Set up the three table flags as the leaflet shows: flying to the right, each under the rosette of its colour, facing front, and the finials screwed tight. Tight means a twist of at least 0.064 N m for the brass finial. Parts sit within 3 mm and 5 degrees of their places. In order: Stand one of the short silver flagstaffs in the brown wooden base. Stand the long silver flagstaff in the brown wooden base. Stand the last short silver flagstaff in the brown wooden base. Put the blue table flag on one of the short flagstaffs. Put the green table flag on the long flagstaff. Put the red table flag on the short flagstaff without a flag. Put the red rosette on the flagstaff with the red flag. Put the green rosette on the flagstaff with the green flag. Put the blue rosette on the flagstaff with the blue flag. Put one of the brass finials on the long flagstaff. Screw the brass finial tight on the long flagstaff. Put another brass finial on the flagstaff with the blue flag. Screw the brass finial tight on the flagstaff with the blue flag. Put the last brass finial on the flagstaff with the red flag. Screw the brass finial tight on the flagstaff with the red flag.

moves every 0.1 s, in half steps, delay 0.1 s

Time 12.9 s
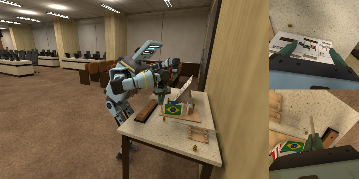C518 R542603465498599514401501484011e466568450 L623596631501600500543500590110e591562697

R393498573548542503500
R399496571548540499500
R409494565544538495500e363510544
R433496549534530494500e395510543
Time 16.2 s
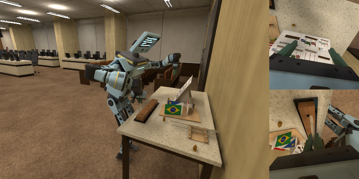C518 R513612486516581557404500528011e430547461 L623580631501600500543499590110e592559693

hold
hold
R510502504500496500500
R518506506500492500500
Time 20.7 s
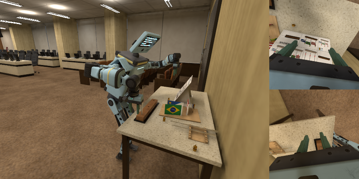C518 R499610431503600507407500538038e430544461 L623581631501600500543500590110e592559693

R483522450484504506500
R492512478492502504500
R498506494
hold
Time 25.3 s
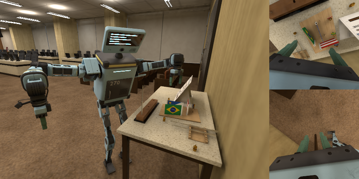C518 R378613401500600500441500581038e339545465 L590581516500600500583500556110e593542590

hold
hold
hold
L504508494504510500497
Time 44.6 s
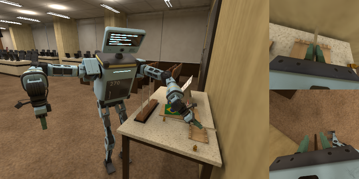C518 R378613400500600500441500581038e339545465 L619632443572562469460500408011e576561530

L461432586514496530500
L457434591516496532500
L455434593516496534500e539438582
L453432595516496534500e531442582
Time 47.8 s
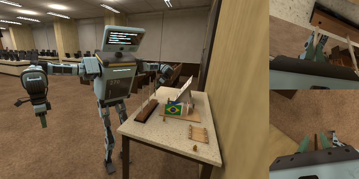C518 R378609400501600499441501581038e339541466 L554604566444581515473499404011e578556633

R500438500498500500500e494470504 L498442500e500428500
R500444500e494488504 L498444500500500500500e500440500
R500454500e496510502 L498452500e500452500
R498474502502500500500e502532500 L500468500502500502500e500466498
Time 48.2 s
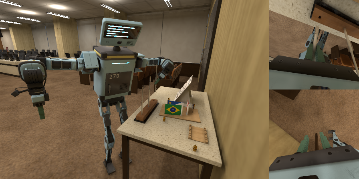C518 R378594400501600497441503581038e337536467 L554590566445582514473498404011e578538634

R498494502504500502500e508540496 L498488502504500504500e500482494
R500508502504500504500e510528494 L500500500504500502500e502494496
L500504500e500502496
L500500500500500500500e500502500
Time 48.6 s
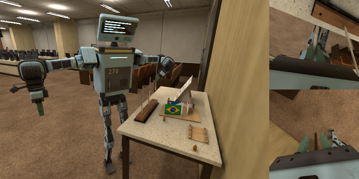C518 R378593401500600500441500581038e338541467 L554588566444581516473500404011e578536633

Le500500500
hold
L500518500
L498558500
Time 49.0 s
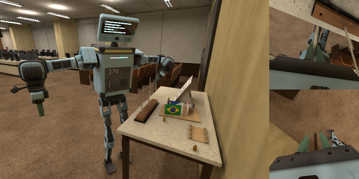C518 R378593401500600500441500581038e338541467 L554588566444581516473500404011e578536633

L496588500500498500500
L496594498
L500578498
L500556500498500500500
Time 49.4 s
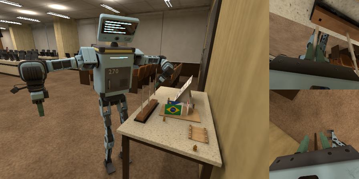C518 R378593401500600500441500581038e338541467 L554604566443581516474500404011e579539631

L500534500
L500514500
hold
hold
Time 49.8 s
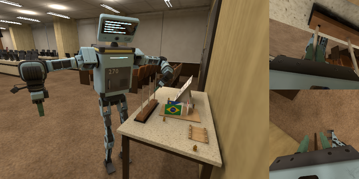C518 R378593401500600500441500581038e338541467 L554613566443581515474500404011e580541629

hold
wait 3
L494504492502498500500
L488510486502496500500
L490514488
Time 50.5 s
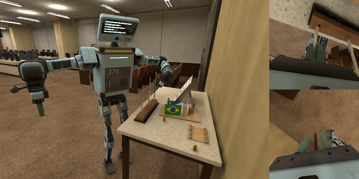C518 R378593401500600500441500581038e338541467 L553613565443581515475500403011e580542627

L498514496
L500514500
L500512500
hold
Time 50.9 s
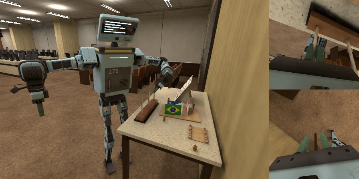C518 R378593401500600500441500581038e338541467 L552616564443581515475501403011e581543626

hold
hold
L500512500
L500526500
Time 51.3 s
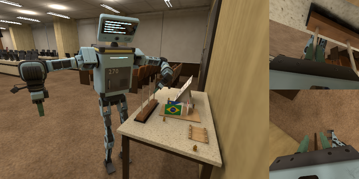C518 R378593401500600500441500581038e338541467 L552617564443581515475501403011e581543626

L500532498
L500528498
L498524498
L498518498
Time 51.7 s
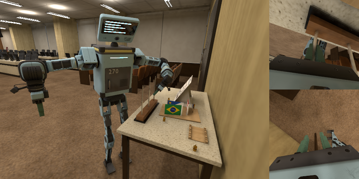C518 R378593401500600500441500581038e338541467 L552623564443581515475501403011e581546624

hold
hold
hold
L500502500500500500527
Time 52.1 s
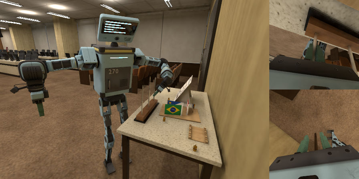C518 R378593401500600500441500581038e338541467 L552625564443581516475501403011e581547624

hold
hold
L500500500
hold
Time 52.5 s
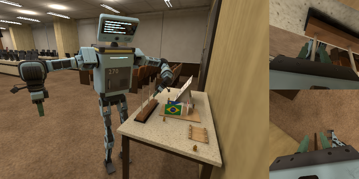C518 R378593401500600500441500581038e338541467 L552625564443581516475501403038e581547623

hold
L514492496
L532484488
L552474475498500496500
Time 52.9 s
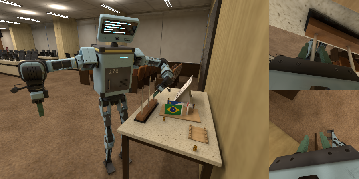C518 R378593401500600500441500581038e338541467 L555624563443581515475501403038e582546623

L568466459496500490500
L573458433492498476500e512492466
L571456413490496464500e515490454
L569456401488496458500
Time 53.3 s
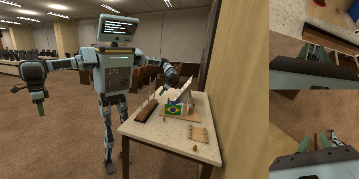C518 R378593401500600500441500581038e338541467 L569617552454588512476500403038e583546619

L569460399489496456500
L571472395489496456500
L571486393489496456505
L571504393491496456500
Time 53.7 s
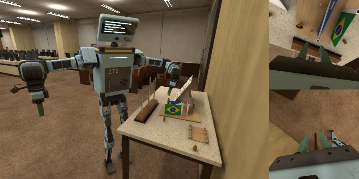C518 R378593401500600500441500581038e338541467 L586609527488599503480500402043e587546602

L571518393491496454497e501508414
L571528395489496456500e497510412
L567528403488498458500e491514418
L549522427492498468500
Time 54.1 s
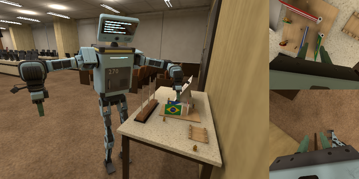C518 R378593401500600500441500581038e338541467 L602614506519598497482500402040e586548583

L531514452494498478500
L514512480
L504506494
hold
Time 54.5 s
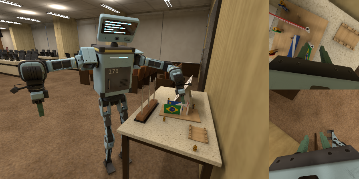C518 R378593401500600500441500581038e338541467 L606616499529596495483500401040e585550577

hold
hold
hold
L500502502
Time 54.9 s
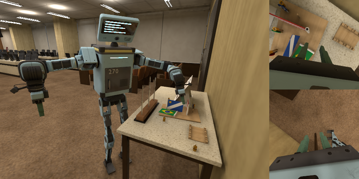C518 R378593401500600500441500581038e338541467 L606616499529596495483500401040e585550577

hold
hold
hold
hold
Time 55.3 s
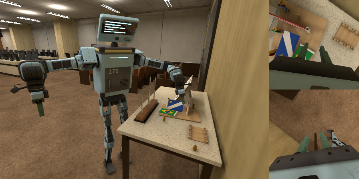C518 R378593401500600500441500581038e338541467 L606616499529596495483500401040e585550577

hold
hold
L496494522508472500500
L489486544516442502500
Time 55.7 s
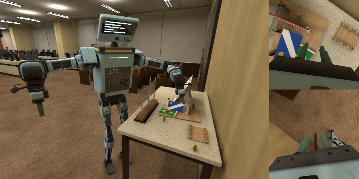C518 R378593401500600500441500581038e338541467 L606616500529596496485500401040e585550577

L485482552518430506500
L485484554518428508500
L483484552516430510500
L481484552516430512500e500494498
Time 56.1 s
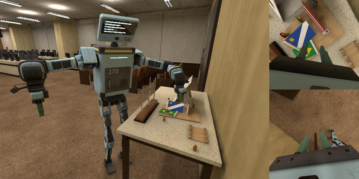C518 R378593401500600500441500581038e338541467 L603612511520596521535513407040e584550575

L479482550514430514500
L479482546512430516500
L477486546512430518500
L479488544508432518500
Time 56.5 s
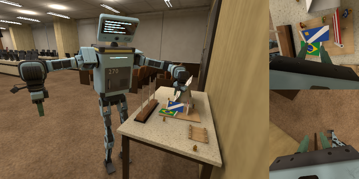C518 R378593401500600500441500581038e338541467 L598608522491593534578528444040e585550578

L480494540506432518500
L480502538504430520500
L480514534502430520500e505506558
L482520532498430518500
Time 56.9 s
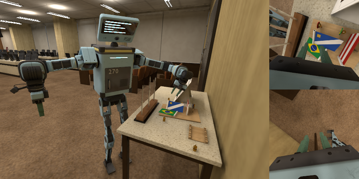C518 R378593401500600500441500581038e338541467 L593609530462589524591541490040e586551588

L482524528496430518500
L484526526494430518500
L486528526490430518500
L488526526488430516500
